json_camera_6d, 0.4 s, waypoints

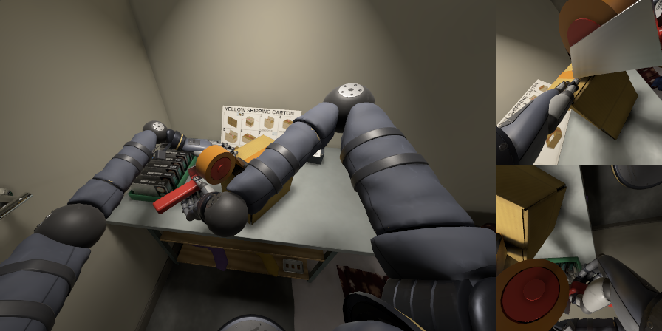R -146 59 471, -56 -53 64, -12 81 57, 17, tips 14 26 124, 21 57 125, 4 59 125, -13 62 122, -27 65 109. L -139 3 642, 27 68 68, -94 33 5, 28, tips 55 -104 74, 27 -142 98, 4 -152 104, -18 -144 98, -40 -125 84. Base. Head -19 41. Camera 1397, 0 -75 -66
{"right": {"position": [-0.146, 0.059, 0.471], "rotation": [0.821, -0.240, 0.518, -0.123, 0.812, 0.571], "gripper": 0.017, "thumb": [0.014, 0.026, 0.124], "index": [0.021, 0.057, 0.125], "middle": [0.004, 0.059, 0.125], "ring": [-0.013, 0.062, 0.122], "little": [-0.027, 0.065, 0.109]}, "left": {"position": [-0.139, 0.003, 0.642], "rotation": [0.192, 0.650, -0.735, -0.943, 0.331, 0.045], "gripper": 0.028, "thumb": [0.055, -0.104, 0.074], "index": [0.027, -0.142, 0.098], "middle": [0.004, -0.152, 0.104], "ring": [-0.018, -0.144, 0.098], "little": [-0.040, -0.125, 0.084]}, "base": [0.000, 0.000, 0.000], "head": [-0.332, 0.722]}

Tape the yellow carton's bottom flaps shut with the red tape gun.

{"right": {"position": [-0.162, 0.096, 0.482], "rotation": [0.831, -0.366, 0.419, -0.004, 0.749, 0.663], "gripper": 0.002, "thumb": [0.029, 0.066, 0.106], "index": [0.020, 0.050, 0.122], "middle": [0.004, 0.051, 0.122], "ring": [-0.012, 0.053, 0.119], "little": [-0.026, 0.059, 0.108]}, "left": {"position": [-0.074, -0.013, 0.643], "rotation": [0.191, 0.651, -0.735, -0.970, 0.240, -0.039], "gripper": 0.028, "thumb": [0.055, -0.104, 0.075], "index": [0.027, -0.144, 0.096], "middle": [0.004, -0.153, 0.103], "ring": [-0.018, -0.145, 0.097], "little": [-0.040, -0.124, 0.084]}, "base": [0.000, 0.000, 0.000], "head": [-0.331, 0.722]}
